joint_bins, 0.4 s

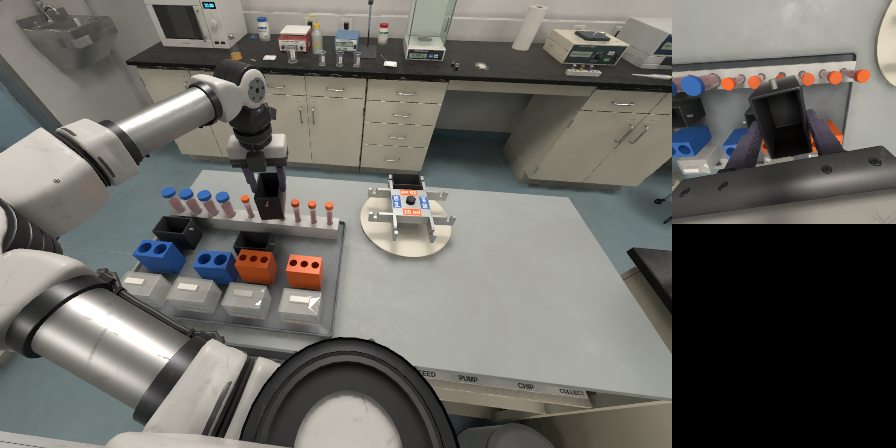R joints -80 110 86 104 71 88 -33, 679 211 211, 2 0 -100, 16 -99 0, 56. Torso joints 676. Base. Head 6 50. Camera 247 8 613, 64 7 -77, 11 -99 0

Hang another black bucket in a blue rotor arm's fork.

163 125 122 138 134 130 85 106 128 128 128 128 128 128
